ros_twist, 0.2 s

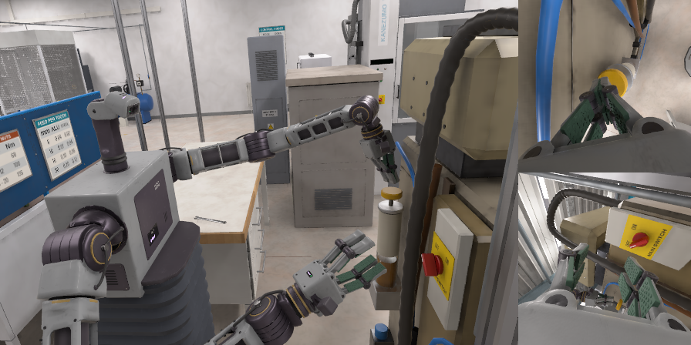R 650 -253 1318, 84 35 41, 38 15 -91, 62. L 808 187 1300, 37 -3 -93, -85 -41 -33, 0. Camera 520 -848 1729, -11 93 -36, 99 9 -8

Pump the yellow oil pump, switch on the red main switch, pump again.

right_twist: {linear: {x: 0.072, y: 0.001, z: -0.041}, angular: {x: 0.53, y: 0.43, z: -0.16}}
right_gripper: {position: 0.062}
left_twist: {linear: {x: 0.000, y: -0.002, z: 0.000}, angular: {x: 0.00, y: 0.00, z: 0.00}}
left_gripper: {position: 0.000}
